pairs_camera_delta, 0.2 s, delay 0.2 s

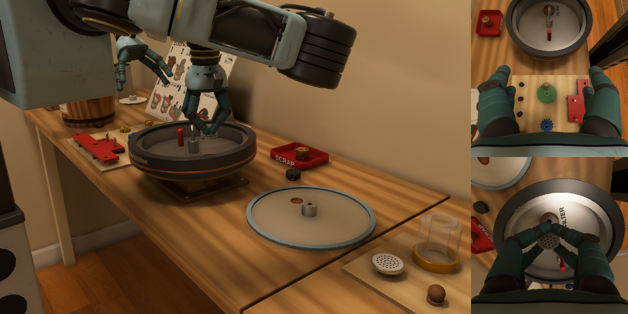R -58 -65 878, 2 93 37, -94 14 -31, 0, tips 21 -4 128, 19 9 129, -19 14 130, -19 -17 131. L -241 -205 1091, 41 88 -24, -81 23 -54, 112, tips 19 66 131, 19 -66 131, -19 -66 131, -19 66 131. Base. Camera 1202, -2 -93 -36

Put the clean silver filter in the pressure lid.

R: position x=+0 y=+46 z=+14 rotation rx=+2.4 ry=-0.3 rz=+0.5 thumb thumb_x=-2 thumb_y=+10 thumb_z=-6 index index_x=+0 index_y=-22 index_z=-13 middle middle_x=+0 middle_y=-25 middle_z=-14 ring ring_x=+0 ring_y=+29 ring_z=-15 | L: position x=+0 y=+0 z=+0 middle middle_x=+0 middle_y=+1 middle_z=+0 ring ring_x=+0 ring_y=+0 ring_z=+0
